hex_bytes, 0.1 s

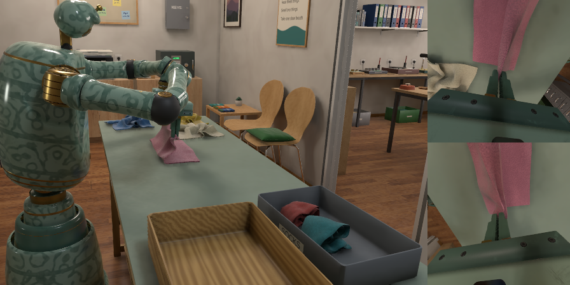R -134 360 1355, -7 100 0, 95 6 31, 3. L -199 350 1597, -5 100 -1, -95 -5 -32, 6. Base. Camera 469, 1 28 96, 100 -2 0

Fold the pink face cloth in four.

80384683B82C806801FFF8007AC8467C9801800EFD800800800
